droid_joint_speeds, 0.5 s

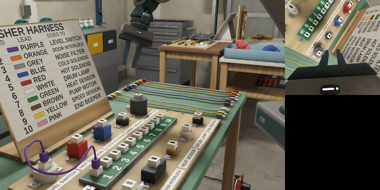R joints 3 32 -29 88 43 63 32, 625 -159 205, 29 27 -92, 93 13 33, 26. Torso joints 524. Base. Camera 672 871 417, -9 -95 -30, -100 9 0

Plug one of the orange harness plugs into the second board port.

[0.35, 0.09, 0.00, -0.12, -0.15, -0.14, -0.71, 0.77, 0.000, 0.000, 0.000, 0.000]
